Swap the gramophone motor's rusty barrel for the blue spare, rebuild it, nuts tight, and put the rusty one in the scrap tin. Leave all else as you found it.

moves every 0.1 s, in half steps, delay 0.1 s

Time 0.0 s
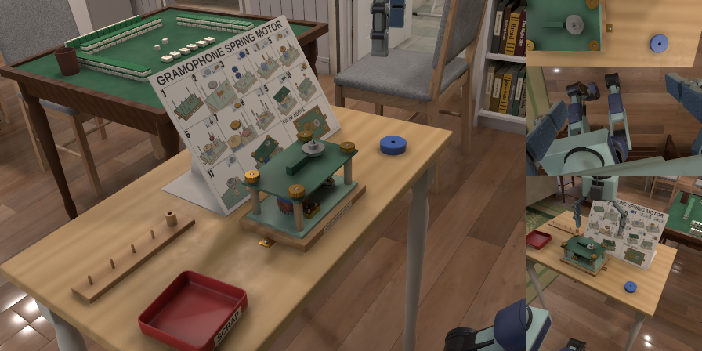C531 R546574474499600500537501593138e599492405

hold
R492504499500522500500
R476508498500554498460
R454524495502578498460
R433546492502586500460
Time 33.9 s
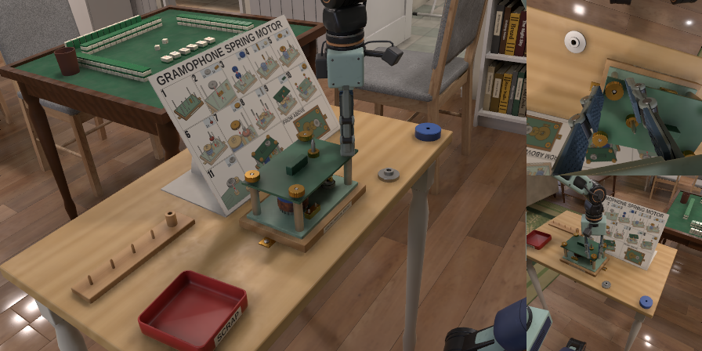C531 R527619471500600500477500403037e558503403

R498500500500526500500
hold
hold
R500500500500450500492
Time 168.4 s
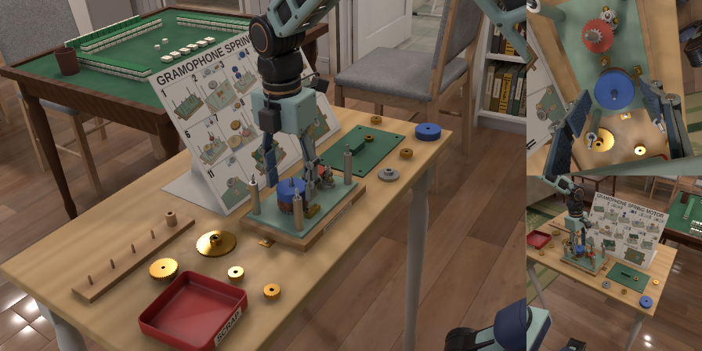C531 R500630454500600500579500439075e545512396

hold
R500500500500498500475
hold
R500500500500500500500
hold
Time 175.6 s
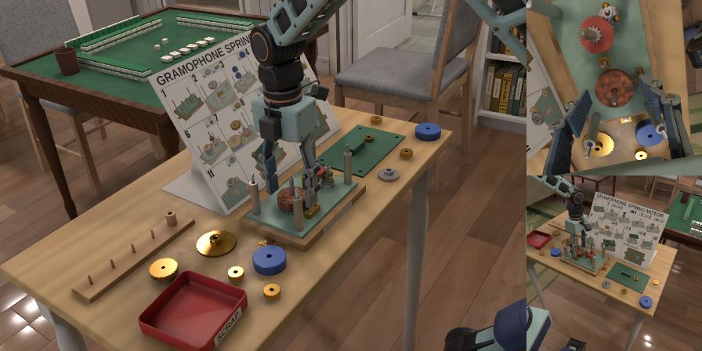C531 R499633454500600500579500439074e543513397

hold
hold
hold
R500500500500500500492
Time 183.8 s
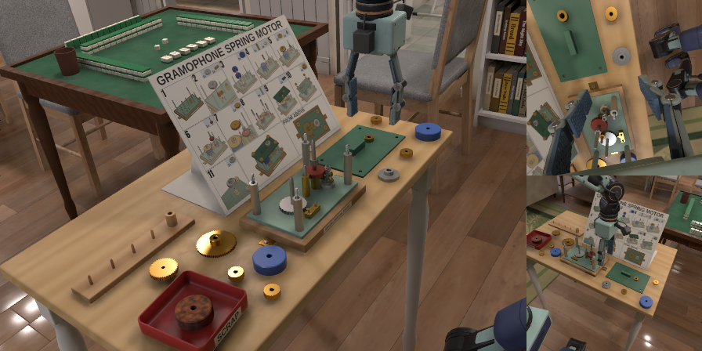C531 R543610485499600499582500442075e566500409

R575516579
R573520577
R573526577502502500500
R573530577
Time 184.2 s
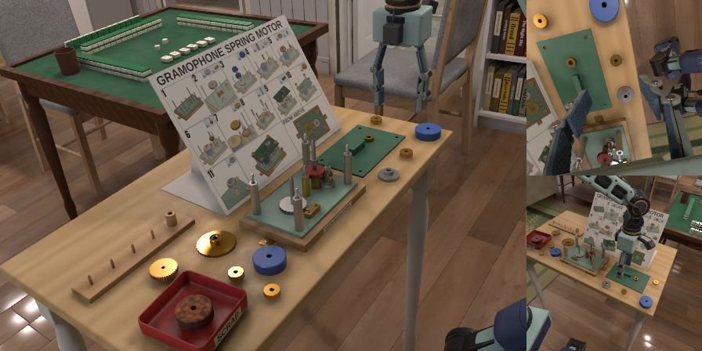C531 R559614502500600500581500442075e563504422

R571538575502502500500
R565548572502502500500
R558564564502502498500
R550572551502502498500
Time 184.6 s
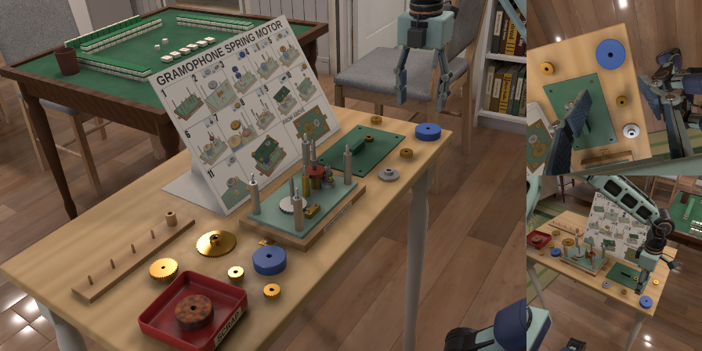C531 R574624519500600500580500440075e562512440

R530566532502502500500e495542550
R513554515
R502530504
R500508500
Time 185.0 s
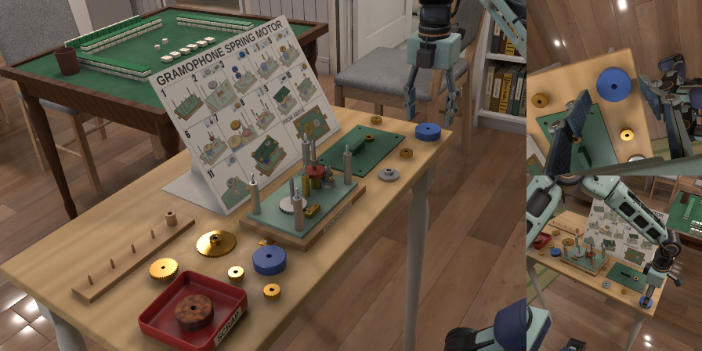C531 R580637525500600499580500439075e561522452

hold
hold
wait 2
R498502498
R496506498
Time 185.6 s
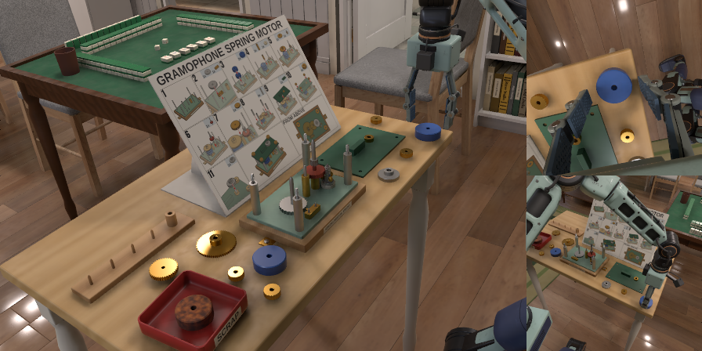C531 R580637525500600500580500439075e561522452

R496508498
R498510500
R500510500
R502510500
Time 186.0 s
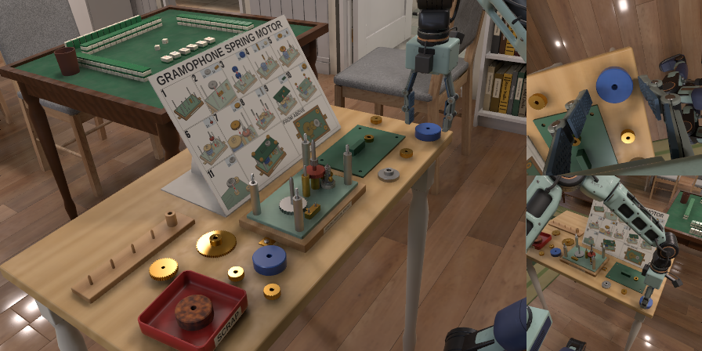C531 R579639524500600500580500439075e561522452

R502512500
R500512500
R500510500
hold
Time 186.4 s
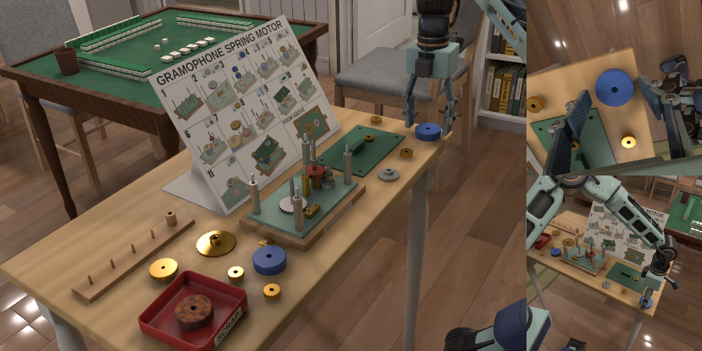C531 R579641525500600500580500439075e561523453

hold
hold
R500500500500500500475
hold
hold
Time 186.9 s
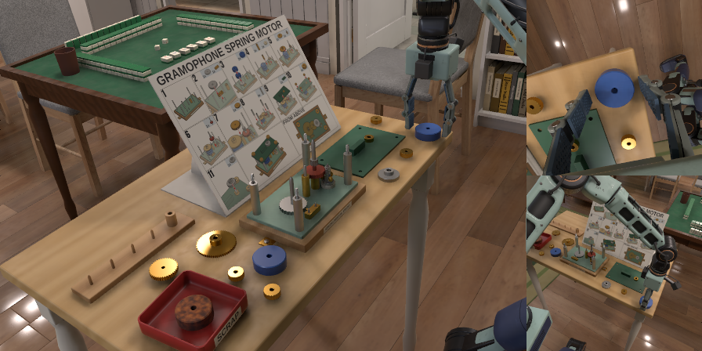C531 R580642525500600500580500439075e561524453

hold
hold
hold
R500500500500500500493
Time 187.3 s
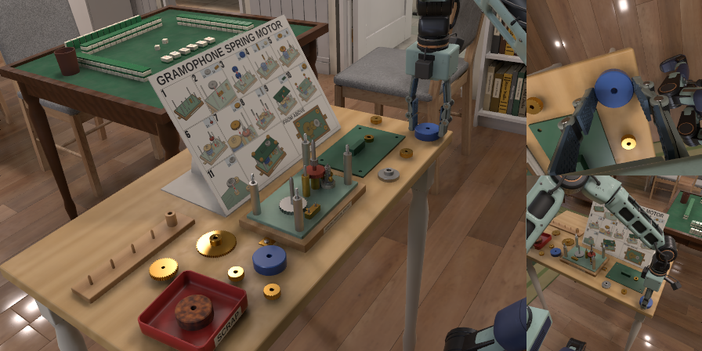C531 R580642525500600500580500439057e561524453

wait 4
R494480494
R485458487
R464438470
R445434454
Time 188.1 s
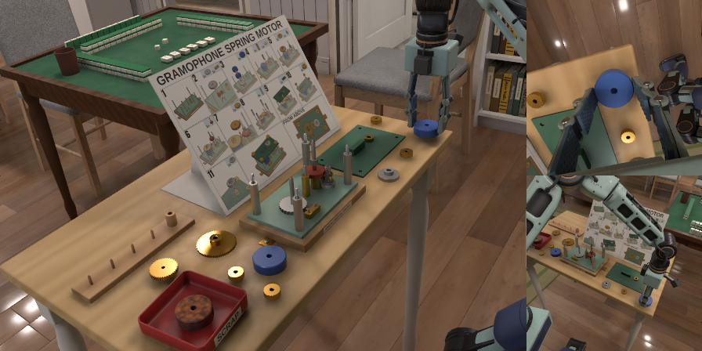C531 R578638523500600500580500439057e561521451

R432438440
R425444435
R423448435
R421452435
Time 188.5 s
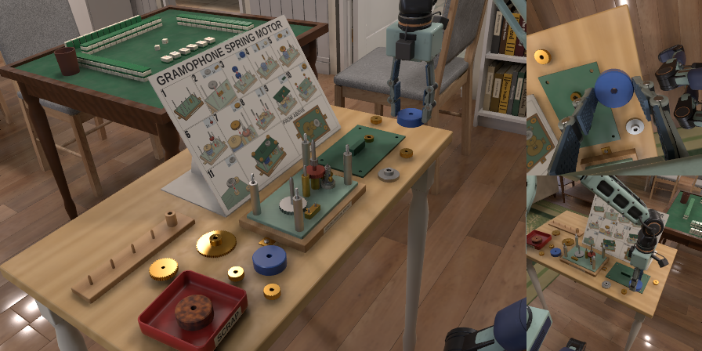C531 R565625511500600501580500439057e559511434

R419456433
R421462433e500478434
R419464431e502482438
R419466429e506484441
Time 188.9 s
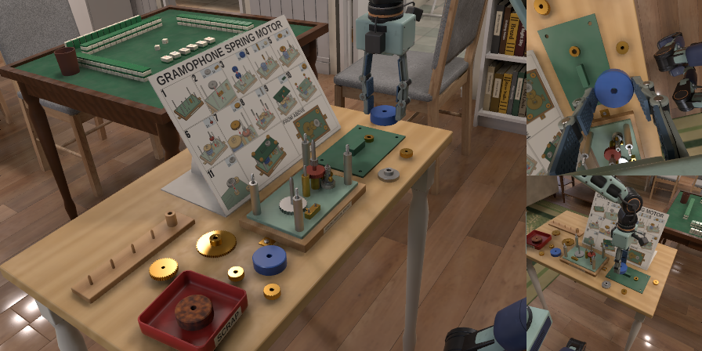C531 R548615496501600501580500439057e559505419

R419470431500502502500
R417472431
R417476429
R415480428
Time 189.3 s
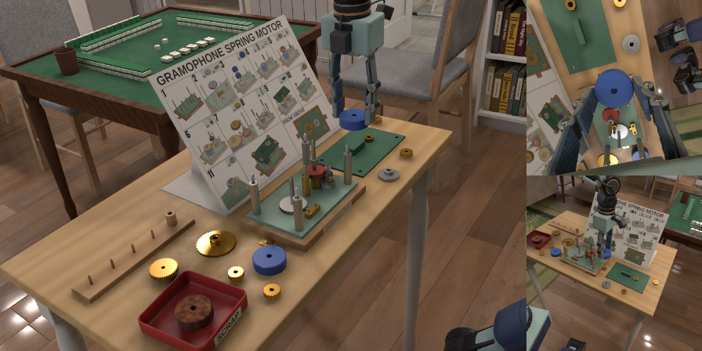C531 R530608481500600501579500439057e561502407

R415490426
R415498428
R419512431
R426528437
